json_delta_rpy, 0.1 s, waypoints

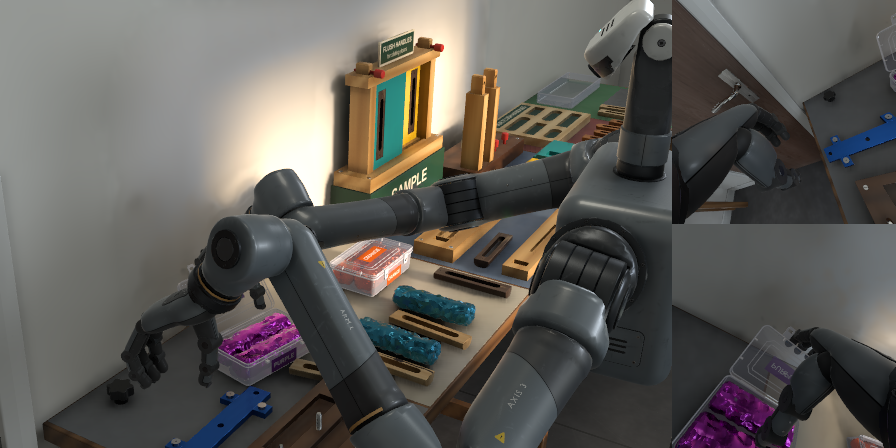R 655 71 108, 1 0 -100, 96 -28 0, 96, tips 17 -22 117, 30 115 118, 6 117 120, -19 116 116. L 513 416 193, -1 0 -100, -99 -14 1, 48, tips 17 -14 124, 26 -79 125, 6 -79 124, -15 -79 121. Base. Camera -68 1209 826, 39 -83 -41, -90 -43 2

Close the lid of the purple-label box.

{"right": {"position": {"x": -16.4, "y": 6.2, "z": 8.0}, "rotation": {"roll": 0.0, "pitch": 0.1, "yaw": 0.0}, "thumb": {"thumb_x": 0.1, "thumb_y": -0.2, "thumb_z": -0.1}, "index": {"index_x": -0.1, "index_y": -0.1, "index_z": 0.6}, "ring": {"ring_x": 0.0, "ring_y": -0.6, "ring_z": 0.1}}, "left": {"position": {"x": -0.9, "y": 0.0, "z": 0.8}, "rotation": {"roll": 0.1, "pitch": -0.1, "yaw": 0.3}, "thumb": {"thumb_x": 0.2, "thumb_y": 0.1, "thumb_z": 0.1}, "index": {"index_x": -0.4, "index_y": 0.0, "index_z": 0.0}, "middle": {"middle_x": 0.0, "middle_y": -0.1, "middle_z": 0.0}, "ring": {"ring_x": 0.5, "ring_y": 0.4, "ring_z": 0.0}}, "base": {"forward": 0.0, "left": 0.0, "turn_left": 0.1}}
